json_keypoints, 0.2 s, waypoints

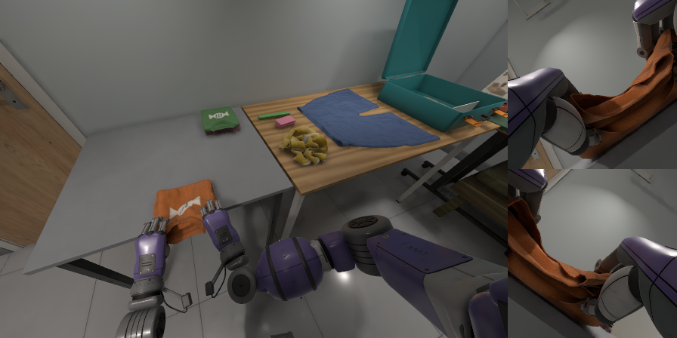R 457 66 814, 85 22 -48, 44 20 87, 3, tips 17 39 123, 24 58 125, 4 58 125, -13 53 122. L 434 192 811, 88 5 -48, -48 7 -87, 3, tips 14 -41 123, 18 -59 126, 4 -58 125, -12 -52 121. Base. Head -11 47. Camera 173 -16 1284, 67 -14 -73, -20 -98 0
{"right": {"points": [355.1, 40.5, 871.2, 452.1, 64.0, 803.6, 462.4, 68.7, 824.0], "thumb": [16.5, 39.4, 123.5], "index": [24.1, 57.5, 125.2], "middle": [3.5, 57.9, 125.4], "ring": [-13.0, 52.9, 121.9]}, "left": {"points": [329.3, 185.9, 868.3, 429.0, 192.5, 800.9, 440.0, 190.9, 820.7], "thumb": [14.5, -40.8, 122.9], "index": [18.3, -59.4, 125.8], "middle": [4.0, -57.7, 125.4], "ring": [-12.3, -51.8, 121.5]}, "base": [0.0, 0.0, 0.000], "head": [-0.200, 0.821]}

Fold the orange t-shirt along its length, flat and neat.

{"right": {"points": [360.7, 41.8, 890.1, 453.9, 64.7, 817.4, 463.8, 69.0, 834.3], "thumb": [19.1, 67.8, 109.0], "index": [20.2, 39.4, 117.3], "middle": [4.3, 48.0, 120.9], "ring": [-12.8, 52.1, 121.6]}, "left": {"points": [334.9, 187.1, 888.2, 430.7, 192.8, 815.5, 441.5, 191.6, 832.3], "thumb": [18.5, -67.9, 109.6], "index": [19.5, -38.9, 117.5], "middle": [4.7, -47.1, 120.4], "ring": [-12.2, -51.0, 121.2]}, "base": [-0.1, 0.0, 0.000], "head": [-0.197, 0.821]}
